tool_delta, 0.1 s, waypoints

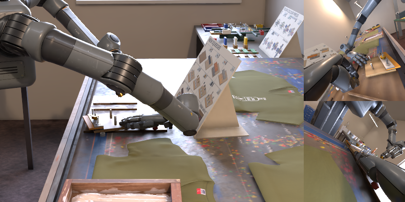R -29 681 1614, -26 95 17, -79 -31 53, 29, tips 58 103 74, 33 143 96, 6 153 101, -22 144 97. L -125 567 1824, -1 94 -35, -58 28 77, 4, tips 16 -36 123, 24 -52 123, 6 -62 124, -14 -43 56. Base. Camera 657, 0 32 95, 100 0 0

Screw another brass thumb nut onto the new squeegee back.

R500495505504500501485t500501500i500500501m498485514r500499500 L573444529483493544496t502487496i500504499m500507497r500501500 B500500500
